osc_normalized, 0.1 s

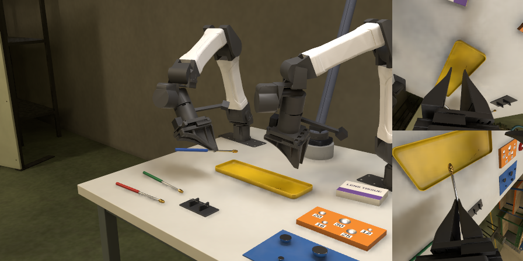R 373 -85 93, 2 60 -80, 8 80 60, 4. L 273 140 84, -12 -26 -96, 94 29 -19, 24. Camera 1141 833 498, -58 -76 -28, -79 62 -4

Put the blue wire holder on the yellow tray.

[-0.024, 0.027, -0.010, -0.080, -0.048, 0.173, 1.00, -0.014, 0.133, 0.039, -0.021, -0.039, 0.017, 0.27]
